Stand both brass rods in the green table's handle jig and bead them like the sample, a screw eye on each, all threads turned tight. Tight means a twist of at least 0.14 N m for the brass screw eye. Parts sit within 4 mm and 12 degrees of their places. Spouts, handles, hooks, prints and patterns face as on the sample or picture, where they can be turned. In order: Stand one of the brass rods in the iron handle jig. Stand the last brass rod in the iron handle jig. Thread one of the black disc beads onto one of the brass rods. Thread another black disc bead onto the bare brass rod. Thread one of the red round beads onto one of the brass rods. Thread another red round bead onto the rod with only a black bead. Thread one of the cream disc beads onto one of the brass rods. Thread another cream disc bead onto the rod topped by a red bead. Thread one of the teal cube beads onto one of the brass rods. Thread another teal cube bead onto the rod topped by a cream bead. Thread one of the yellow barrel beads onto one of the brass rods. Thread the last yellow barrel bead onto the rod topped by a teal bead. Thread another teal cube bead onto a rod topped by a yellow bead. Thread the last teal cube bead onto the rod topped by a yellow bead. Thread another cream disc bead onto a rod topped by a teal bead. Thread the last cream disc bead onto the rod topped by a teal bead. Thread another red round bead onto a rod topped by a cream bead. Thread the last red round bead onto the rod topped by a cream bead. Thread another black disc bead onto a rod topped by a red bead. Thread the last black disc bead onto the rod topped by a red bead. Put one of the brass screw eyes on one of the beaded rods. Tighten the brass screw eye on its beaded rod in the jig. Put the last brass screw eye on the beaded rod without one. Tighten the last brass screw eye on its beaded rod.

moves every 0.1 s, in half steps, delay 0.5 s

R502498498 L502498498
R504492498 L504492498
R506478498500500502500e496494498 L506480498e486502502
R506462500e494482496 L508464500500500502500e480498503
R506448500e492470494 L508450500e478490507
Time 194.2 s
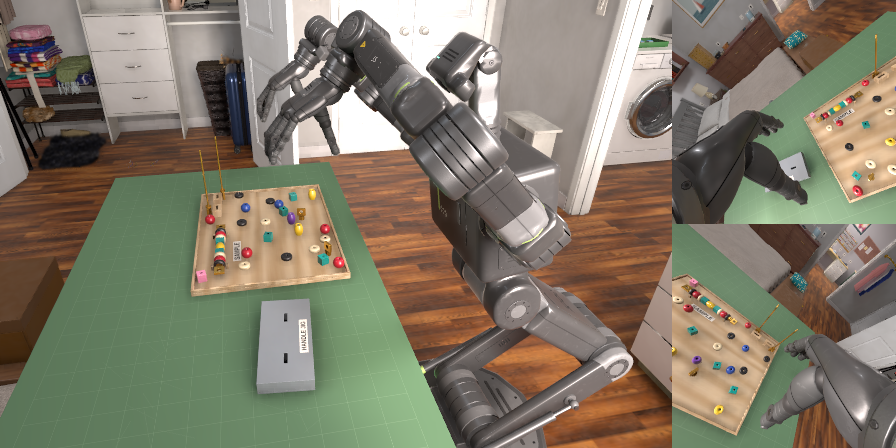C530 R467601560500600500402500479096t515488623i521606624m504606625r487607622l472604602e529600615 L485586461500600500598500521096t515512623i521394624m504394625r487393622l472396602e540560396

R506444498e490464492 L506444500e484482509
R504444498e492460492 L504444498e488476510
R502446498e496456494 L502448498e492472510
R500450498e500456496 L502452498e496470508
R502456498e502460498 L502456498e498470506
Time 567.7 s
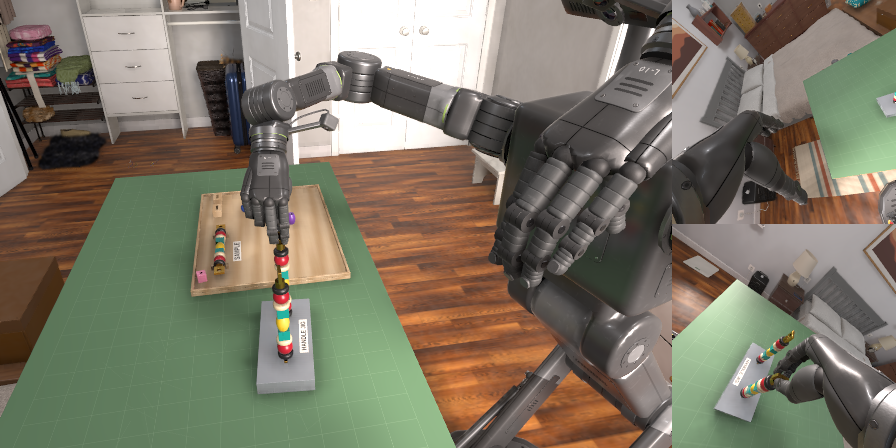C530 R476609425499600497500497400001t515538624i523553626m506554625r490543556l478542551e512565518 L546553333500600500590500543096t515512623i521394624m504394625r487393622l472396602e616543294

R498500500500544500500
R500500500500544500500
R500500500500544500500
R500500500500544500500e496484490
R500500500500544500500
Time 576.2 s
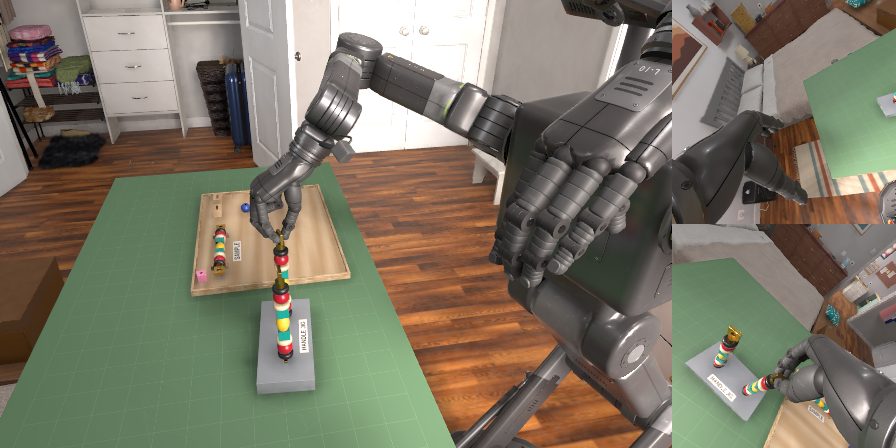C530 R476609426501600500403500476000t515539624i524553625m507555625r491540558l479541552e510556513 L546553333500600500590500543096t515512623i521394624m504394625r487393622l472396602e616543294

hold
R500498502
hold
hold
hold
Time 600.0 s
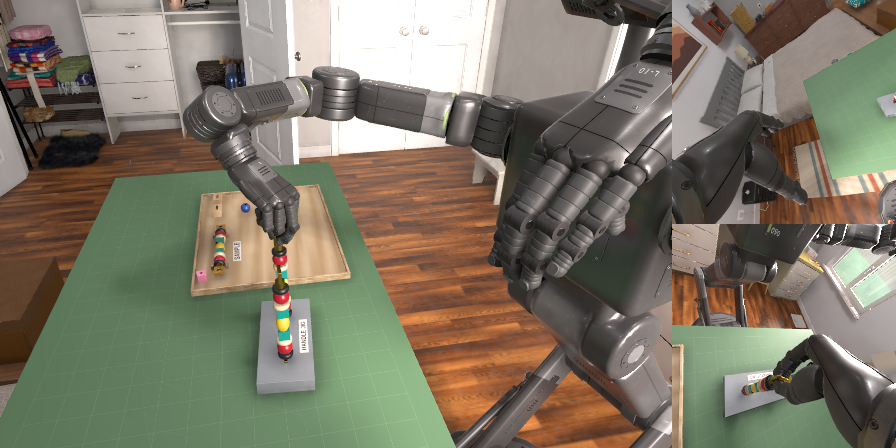C530 R476610426500600500581500442003t515535625i524551625m507554626r490540566l479539560e499568495 L545553332500600500590500543096t515512623i521394624m504394625r487393622l472396602e616543294

R500496498498600500500r500500497
R502496498498596500500r500500497l500500498
R500498500498596500500
R500496500500596500500r500501497l500500498e498476492
R500498500500602500500e483480471
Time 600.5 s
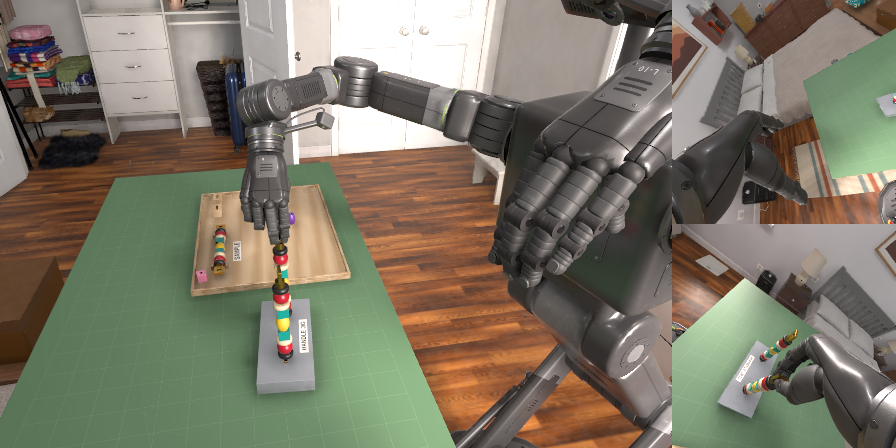C530 R476610426500600501499501400000t515537624i523551625m507554625r490540562l479539556e509568515 L546553333500600500590500543096t515512623i521394624m504394625r487393622l472396602e616543294

R498496498500610500500
R498498498500618500500r499501499l500501499
R498498498500622500500
R500498500502616500500e459458399
R500498500502604500500r500502499l500501499
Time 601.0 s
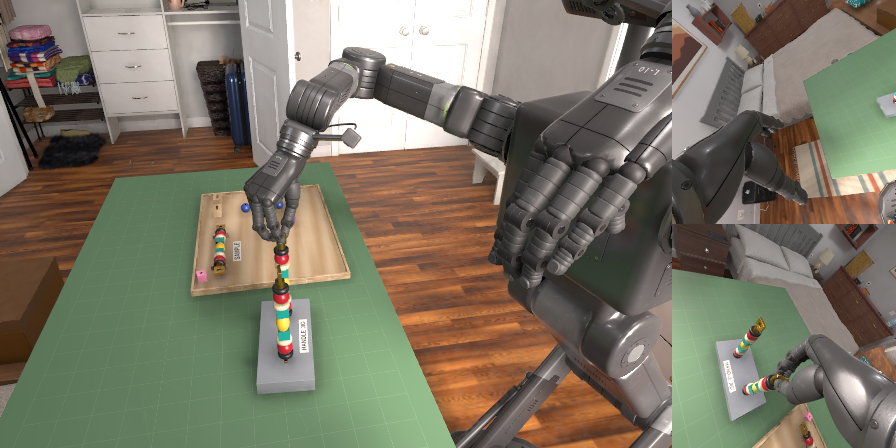C530 R476610426500600500428500430000t515537624i523551625m507554625r491541558l479540553e514564520 L546553333500600500590500543096t515512623i521394624m504394625r487393622l472396602e616543294

R500496502502576500500
R502498502502542500500
hold
hold
hold
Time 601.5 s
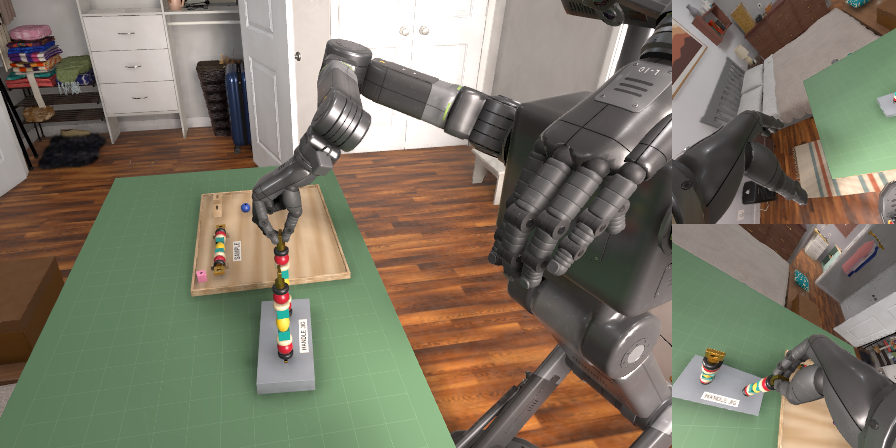C530 R476610426500600499401500517000t515537624i523551625m507554625r490542557l478541551e505558503 L546553332500600500590500543096t515512623i521394624m504394625r487393622l472396602e616543294

hold
hold
R500498500500498500500t502511496i499494498m499494497
R500498502500494500500t499500500i500499500m500499500
R500498502500488500500t500499500i500501500m500501500
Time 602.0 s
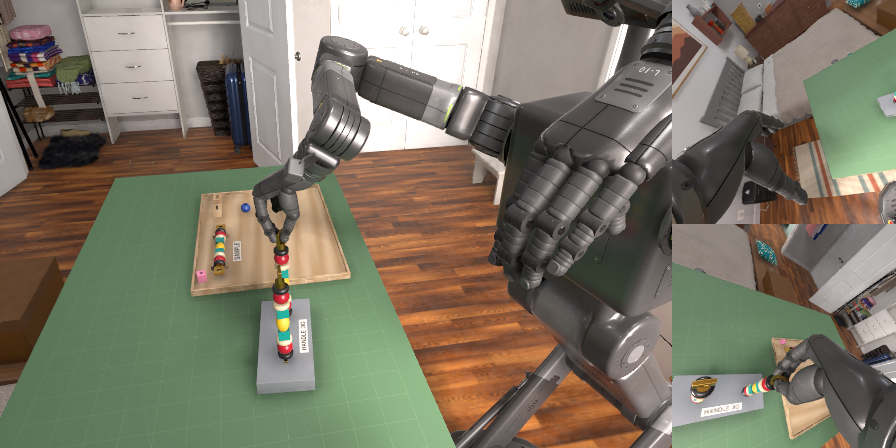C530 R476609426500600500409500542000t515537624i523551625m507554625r490543556l478542551e502555494 L546553332500600500590500543096t515512623i521394624m504394625r487393622l472396602e616543294

R502498502500480500500t500499500i500502500m500502500
R500496500498456500500t500499500i500502500m500502500e515502542
R500496502498428498500t500498500i500503500m500503500
R502498502500406498500t500492500i500511500m500509500r500498504l500499503
R502500502500394500500t500488500i500516500m500514500r500499503
R502500502500388500500m500512500r500498506l501498506e541532585
R500498502498390500500t501495500r500499505l501499503
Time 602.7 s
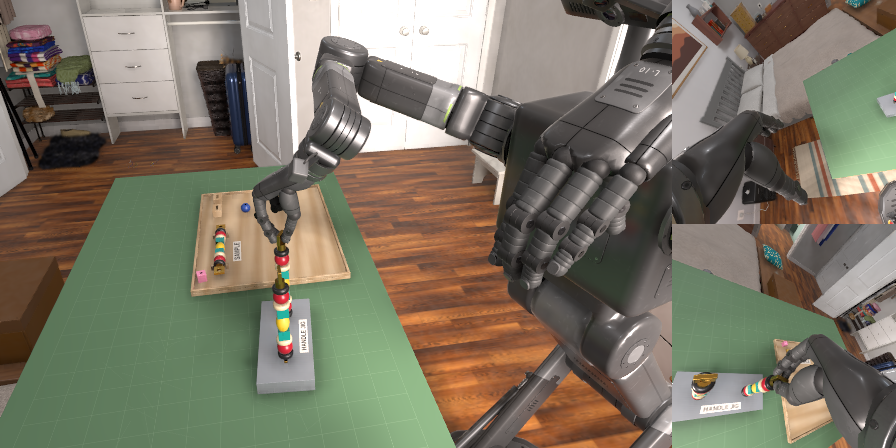C530 R476610426500600500406500535005t515535624i524553626m507555625r490543556l478542551e502555496 L546553332500600500590500543096t515512623i521394624m504394625r487393622l472396602e616543294

R500498500498394500500i500503500r500500504
R500498500498398500500r500500502l500500502
R500498500498402500500r500500502
R500498500498402500500
R500500500498400500500r500500502l500500502
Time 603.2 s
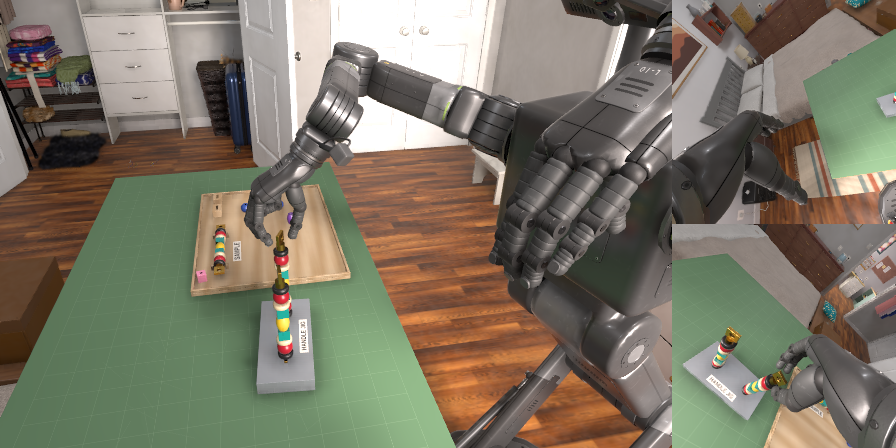C530 R476610426501600501407501462030t514524624i524569626m507569625r490541560l478540554e509561513 L546553333500600500590500543096t515512623i521394624m504394625r487393622l472396602e616543294

R500500500500394500500r500499501
R500498500500388500500
R502498498500386500500
R502498498498386500500
R502500500500388500500
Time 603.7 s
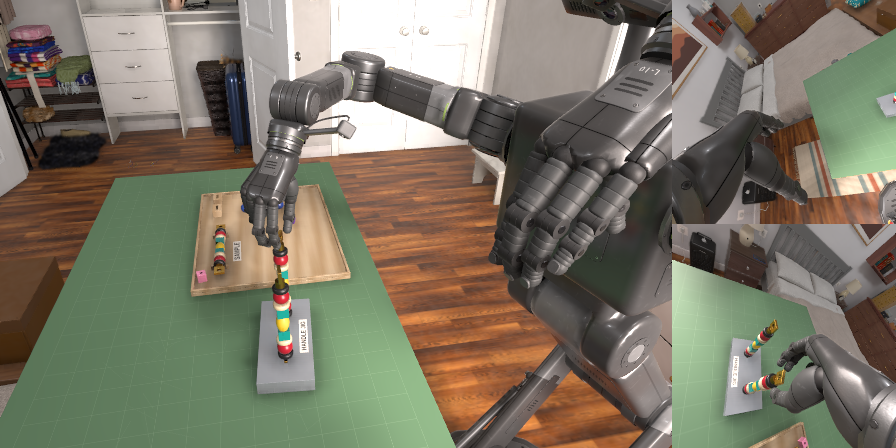C530 R476609426500600501466501406034t515522624i524571626m507571625r490541565l478539558e513567520 L546553333500600500590500543096t515512623i521394624m504394625r487393622l472396602e616543294

R502500502500384500500e461492403
R502500502500382500500
R500496500500400500500
R502496500502442500500
R500498502502480502500
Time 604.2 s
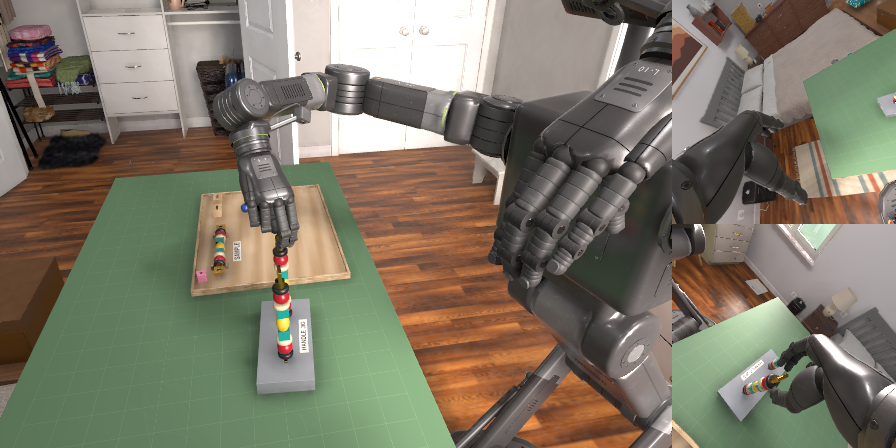C530 R476609426500600500553500415034t515522624i524572626m507571625r490540566l478539559e504570506 L546553333500600500590500543096t515512623i521394624m504394625r487393622l472396602e616543294

hold
hold
R502498502
hold
R502498500500502500500t500505500i500494500m500495500
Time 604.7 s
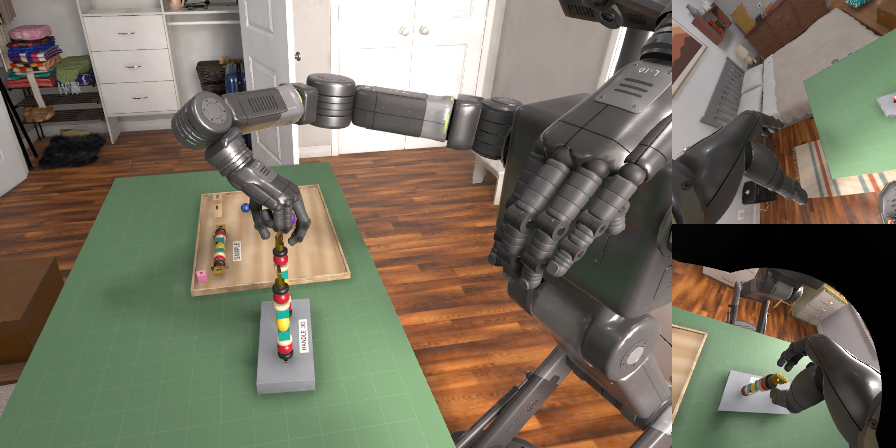C530 R476609425501600499598499481034t515522624i524572626m507571625r490540566l478539559e497570486 L545553332500600500590500543096t515512623i521394624m504394625r487393622l472396602e616544294

R500498500500508500500
R500498502500510500500t500505500i500494500m500495500
Rt500504500i500494500m500495500
Rt500504500i500494500m500495500
Rt500504500i500494500m500495500
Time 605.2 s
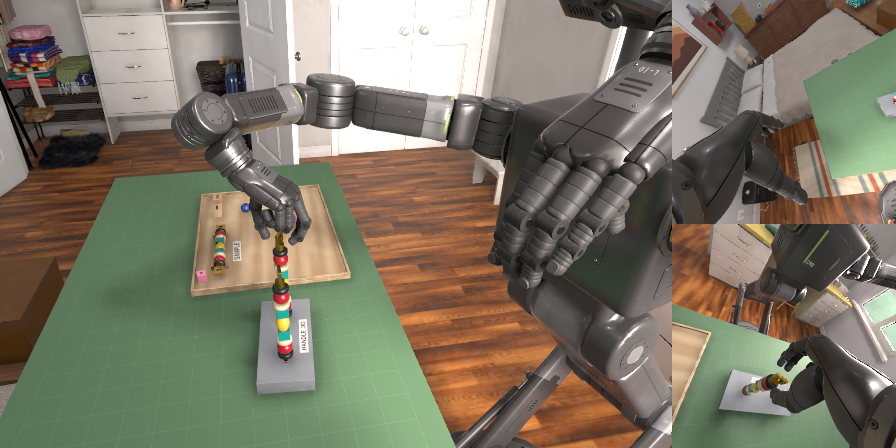C530 R476609426500600500598500482034t515522624i524572626m507571625r490540566l478539559e497570486 L546553332500600500590500543096t515512623i521394624m504394625r487393622l472396602e616544294

Rt499504500i500494500m500495500
Rt499504500i500494500m500495500
R502498500500506500500t500504500i500493500m500495500e502494504
R502500500500518500500t500505500i500494499m500495500e504494514
R502500502500542500500t500505500m500495500
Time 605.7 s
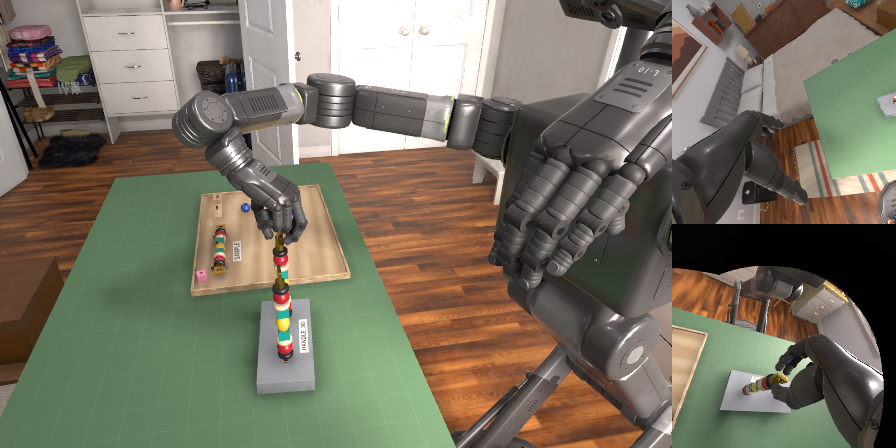C530 R476609426500600500597500477018t516529624i524562626m507563625r490540566l478539559e497570487 L545553332500600500590500543096t515512623i521394624m504394625r487393622l472396602e616544294

R502502502500574500500t500503499i499496499m499499499
R502498504500598502500t502512496i498493498m499496497r500501498l501500498e529502591
R502498502500610500500t503520492i497490496m499491495r500500497
R502498502498612500500t504523490i497489495m499489494r500500497l501500497
R502498500498612500500m499488494r500500497e547494588
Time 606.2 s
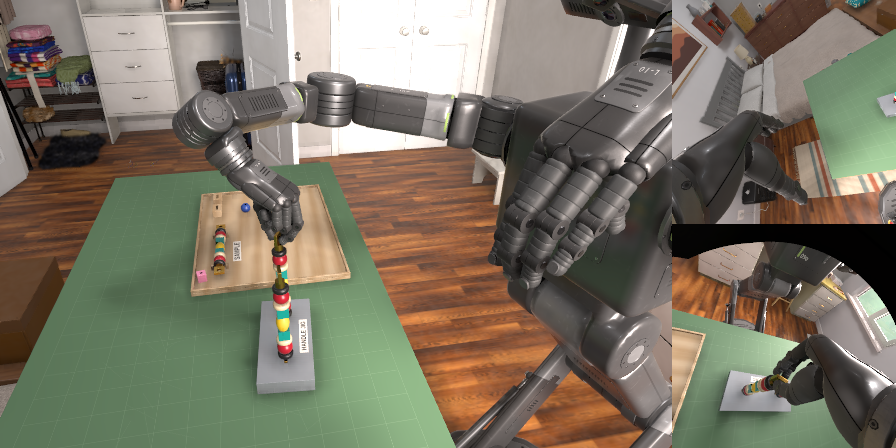C530 R476609425500600500596500473004t515535625i524553626m507555625r490540566l478539559e497569488 L545553332500600500590500543096t515512623i521394624m504394625r487393622l472396602e616543294

R500498500498610502500t504522491i497489495r500500497l501500498
R500496500500608502500r500500497l500500498
R500496500500604500500m499489495r500500497l500500498
R502496500498602500500
R500498498498598500500r500501497l500501498e514478512
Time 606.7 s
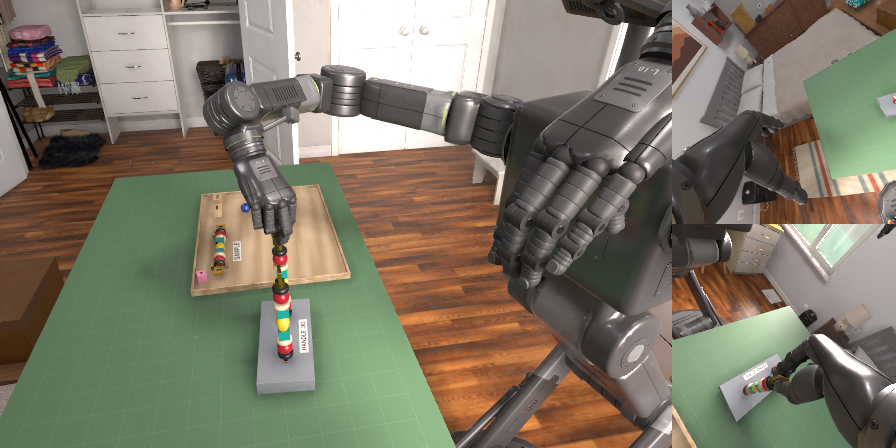C530 R476610426500600501551501414000t514537624i524550626m506554625r490540563l479539557e504570506 L545553333500600500590500543096t515512623i521394624m504394625r487393622l472396602e616543294

R500498498500598500500
R500498498500600500500
R500498498500606500500t505523491r499501499l500501499
R498496500500610500500
R498496500500612500500e460462421
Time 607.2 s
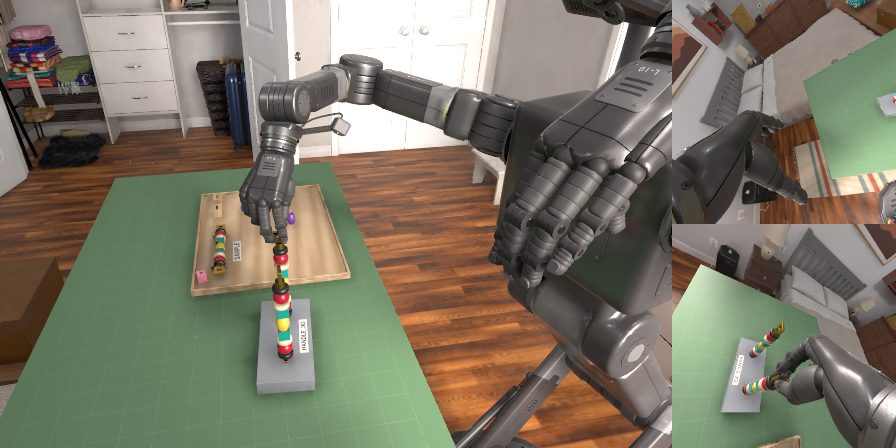C530 R476610426500600501466501406000t514537624i524550625m507554625r491540559l479539554e513567520 L546553333500600500590500543096t515512623i521394624m504394625r487393622l472396602e616543294

R498496500500612500500r500502499l500501499
R498498500502604500500
R500498500502592500500e471474413
R502498500502564500500
R502498502
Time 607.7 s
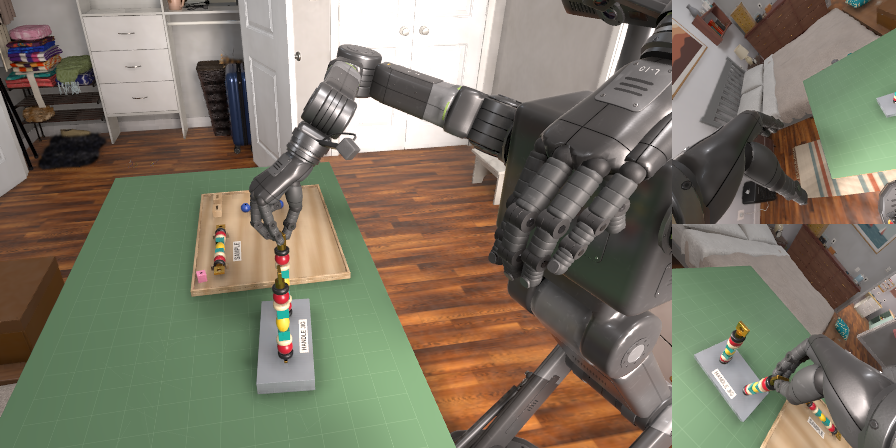C530 R476610426501600500407501462000t514537624i524550625m507554625r490541557l478541552e510562514 L546553333500600500590500543096t515512623i521394624m504394625r487393622l472396602e616543294

hold
hold
hold
hold
R500498500500498500500t504520493i497491497m499490495
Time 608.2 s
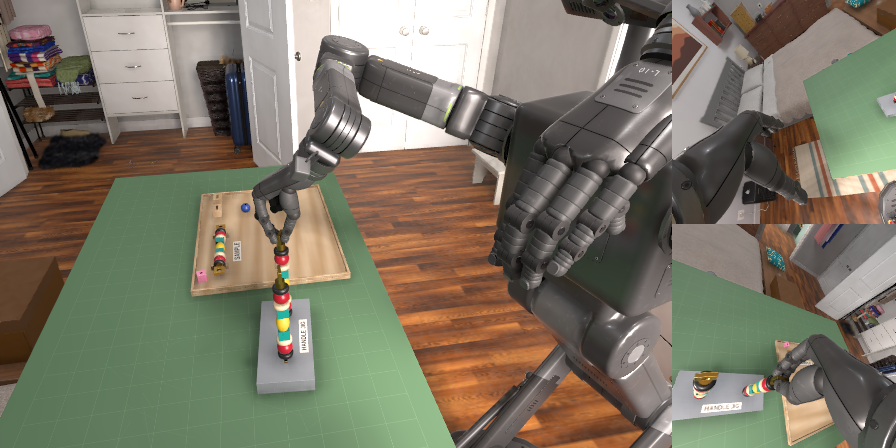C530 R476610425500600500408500539000t514537624i524550625m507554625r490543556l478542551e502555495 L546553332500600500590500543096t515512623i521394624m504394625r487393622l472396602e616543294

R500498500500496500500t502508498i499496499m499496498
R500498502500490500500t500499500i500500499m500501500
R502498502500480500500i501503501
R502496502500454500500t500499499i500503500m500502500
R500498502500428500500t500499499i501506501m500503500
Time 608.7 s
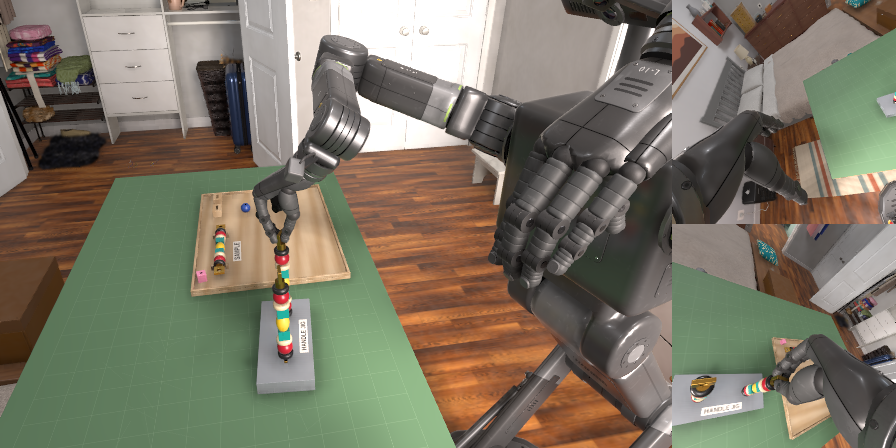C530 R476610426500600500409500542000t514537624i524550625m507554625r490543556l478542551e502555494 L546553333500600500590500543096t515512623i521394624m504394625r487393622l472396602e616543294

R500498502500406500500t500496500i501507500m500505500e533522587
R502500502500396498500t500491500i500514499m500510500r500499502l500500503
R502498502498390500500t501487500i500517499m500514500r500498506l501498505
R502498500498390500500t501492500i499512499r500499504l501497506
R500498500498396500500i499505500r500499506l500499503
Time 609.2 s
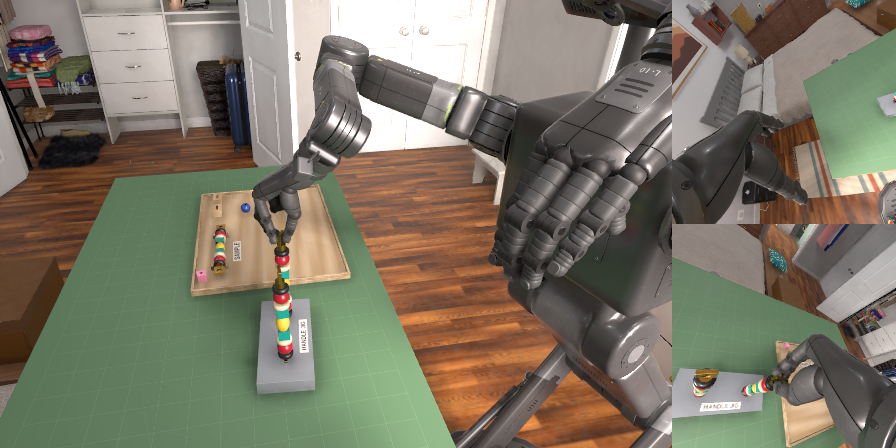C530 R476609425500600500404500528005t514534624i525552626m507555625r490543556l478542551e503556498 L546553332500600500590500543096t515512623i521394624m504394625r487393622l472396602e616543294

R500498500498400500500r500499505l500500502e519520531
R500498500498402500500r500498503l500500502
R500500500500404500500t500501500r500500502
R500500500500402500500r500500501e479526477
R500500500500394500500
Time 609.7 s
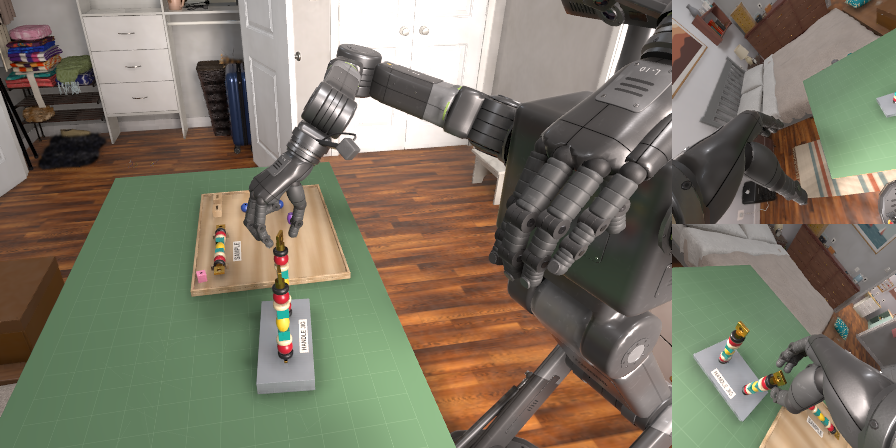C530 R476609426500600501416501446033t515522624i525571625m507570625r490541561l479540556e511563517 L546553333500600500590500543096t515512623i521394624m504394625r487393622l472396602e616543294

R500500500500390500500l501499501
R502498500498386500500
R502498500498388500500e455504419
R502498500500388500500
R502498500500386500500e461488403
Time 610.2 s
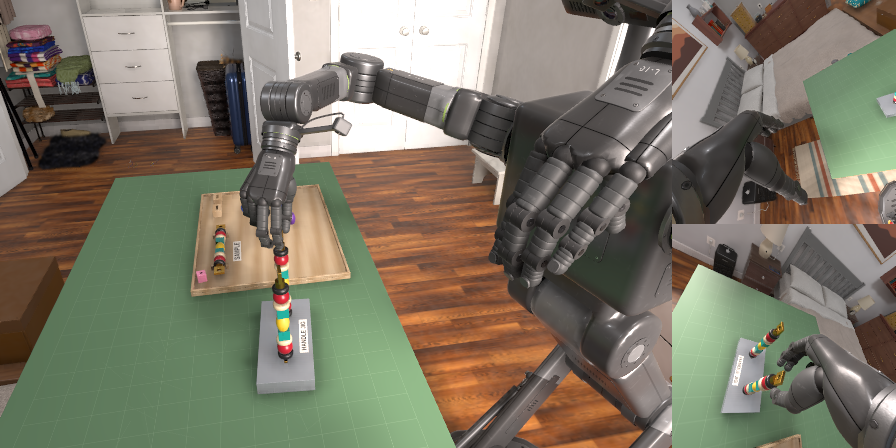C530 R476609426500600501481501402034t515522624i524571625m507572625r490540566l478540559e512568519 L546553333500600500590500543096t515512623i521394624m504394625r487393622l472396602e616543294

R502500500502384500500
R500498500500400500500
R500498500500442502500
R500498502502480502500
R502498504
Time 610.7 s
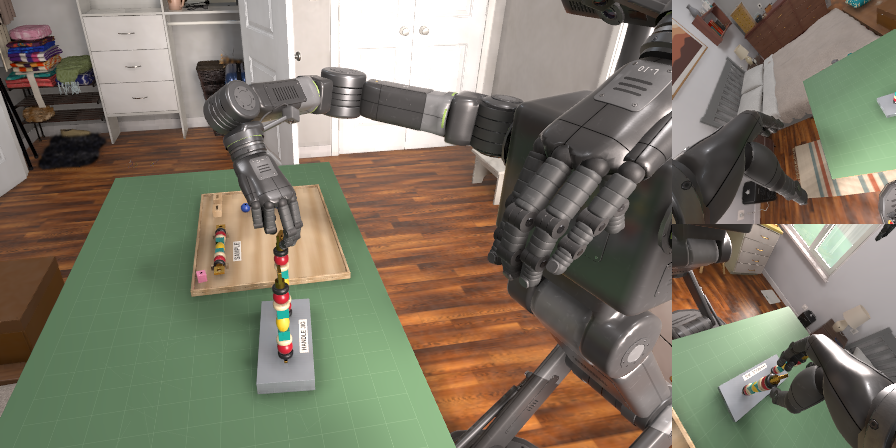C530 R476609426500600500566500425034t515522624i524571625m507572625r490540566l479539560e502571503 L545553333500600500590500543096t515512623i521394624m504394625r487393622l472396602e616543294

hold
R502498504500500500500
hold
Rt500504500i500495500m500495500
hold
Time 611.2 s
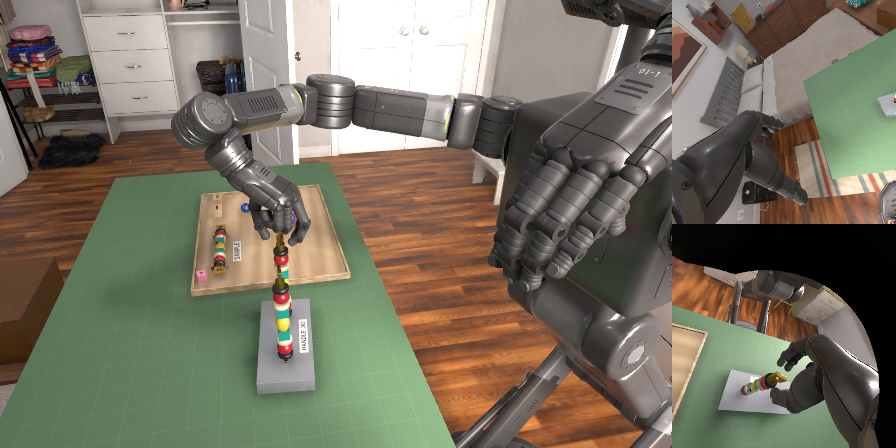C530 R476609425500600499598500479034t515523624i524571625m507572625r490540566l479539560e497570487 L545553332500600500590500543096t515512623i521394624m504394625r487393622l472396602e616543294

Rt500504500i500494500m500495500
Rt500503500i500494500m500495500
Rt500503500i500494500m500495500
Rt500503500i500494500m500495500
Rt500504500i500494500m500495500
Ri500494500m500495500
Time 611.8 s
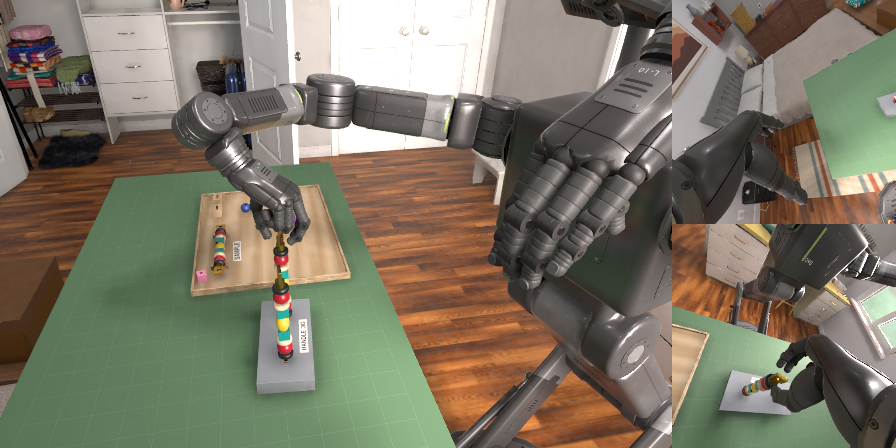C530 R476609426500600500598500480027t515525624i524568626m507568625r490540566l479539560e497570486 L545553332500600500590500543096t515512623i521394624m504394625r487393622l472396602e616543294

Rt499504500i500494500m500495500
Rt499504500i500494500m500495500
Rt500504500m500495500
Rt500504500m500495500
Rt501504499i499496498m499498499
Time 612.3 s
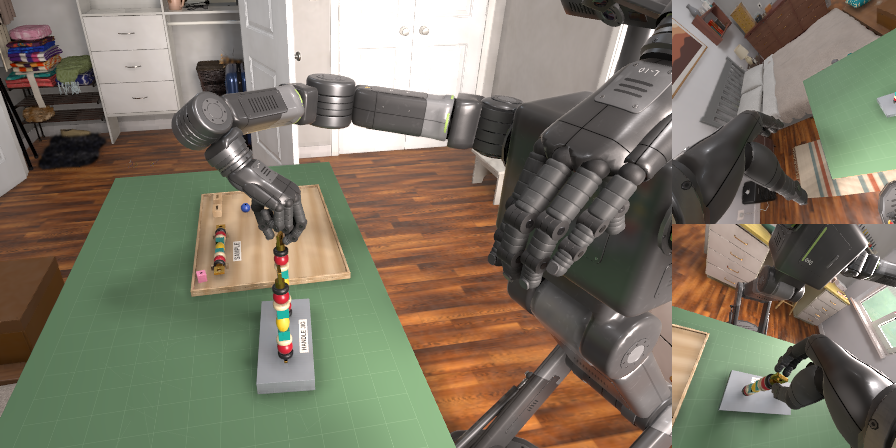C530 R476609426500600500598500480014t516530624i524559626m507560625r490540566l479539560e497570486 L545553332500600500590500543096t515512623i521394624m504394625r487393622l472396602e616543294

Rt501512496i497492497m499496497r500500498l500501498
Rt502520492i496489495m499492495r500500497l501500497
Rt502522491i496488495m499492495r500500497l501500497
R502498500500504500500i497486494m499491495r500500497l501500497e502494504
R502500500500514500500r500500497e504494512
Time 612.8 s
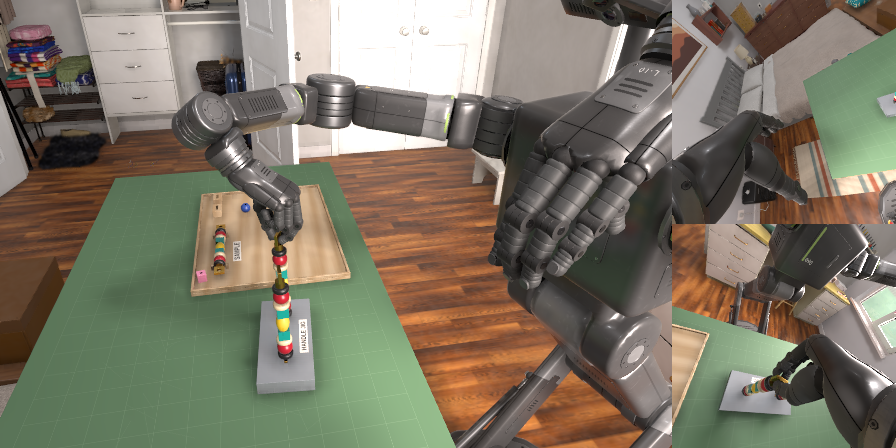C530 R476609426500600500598500480003t515534625i525552626m507552626r490540566l479539560e497570486 L546553332500600500590500543096t515512623i521394624m504394625r487393622l472396602e616543294

R500500502500536502500t503521492i497487495r500500497l500500498
R500500502500570502500r500500497l500500498
R500500502500598500500e527500589
R502500502498610500500t504522491r500501498l500501498
R502500502498614500500
